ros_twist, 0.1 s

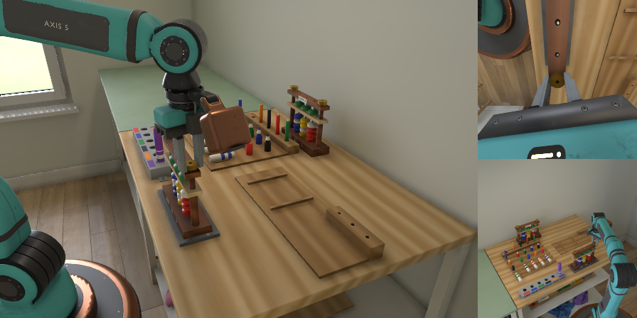R 399 -265 936, 0 0 -100, 100 5 0, 27. Base. Camera 135 -838 1258, 49 74 -45, 83 -56 -1

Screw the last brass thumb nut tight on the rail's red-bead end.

twist: {linear: {x: 0.000, y: 0.000, z: 0.000}, angular: {x: 0.00, y: 0.00, z: -0.66}}
gripper: {position: 0.000}
cmd_vel: {linear: {x: 0.000, y: 0.000}, angular: {z: 0.00}}
